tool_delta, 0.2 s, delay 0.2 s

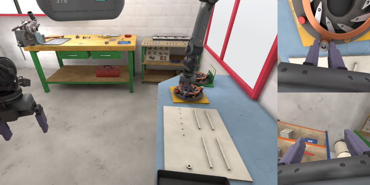R -362 354 353, 0 100 0, 95 0 30, 94. L 311 532 889, -1 100 0, 94 1 -35, 25. Base. Camera 613, -1 52 86, 100 1 0

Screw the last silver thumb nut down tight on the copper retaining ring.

R500500500 L501501502499500602475 B500500500
